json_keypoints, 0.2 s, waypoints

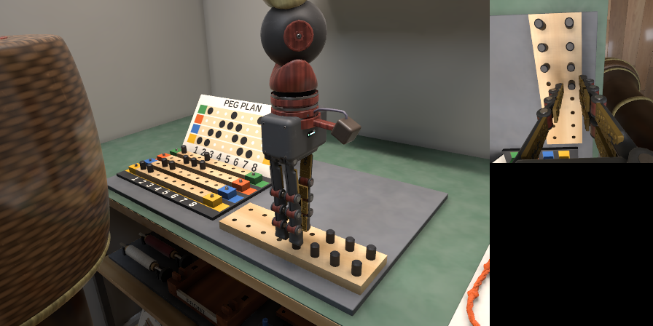R 247 -411 71, 0 -1 -100, -96 26 0, 26. Camera -222 -580 386, 81 43 -39, 45 -89 -6
{"arm": {"points": [246.8, -410.4, 191.5, 268.9, -417.1, 71.5, 224.2, -405.0, 71.5]}}

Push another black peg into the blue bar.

{"arm": {"points": [246.7, -410.8, 176.6, 268.7, -417.4, 56.6, 224.1, -405.2, 56.7]}}
